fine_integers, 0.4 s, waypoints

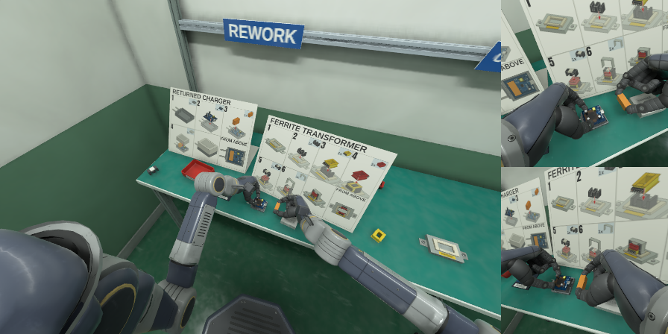R 457 1 55, 17 75 -64, 98 -22 0, 15, tips 14 26 124, 16 67 125, 7 45 63, -10 43 56, -22 42 51. L 479 88 42, -6 -40 -91, -99 16 0, 11, tips 15 -28 124, 15 -63 125, 7 -44 64, -10 -42 58, -22 -42 52. Base. Head 14 48. Camera 109 19 642, 65 16 -75, 24 -97 0
45697,118,5510,-19115,-15345,-8915,1462,1433,2635,12427,1557,6698,12501,655,4496,6276,-1006,4324,5579,-2196,4212,5072,47894,8822,4169,18085,-21339,3874,1094,1511,-2780,12415,1534,-6318,12539,689,-4429,6434,-999,-4209,5754,-2161,-4163,5231,0,0,0,2433,8394

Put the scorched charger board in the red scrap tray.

45703,120,5507,-18945,-15396,-8862,0,1633,3735,12127,1630,5760,12271,657,4498,6268,-1018,4349,5566,-2158,4213,5063,48453,10608,5888,18151,-21294,3889,0,1592,-3627,12245,1646,-5539,12321,682,-4430,6424,-946,-4086,5884,-2111,-4087,5293,16,42,-5,2412,8397
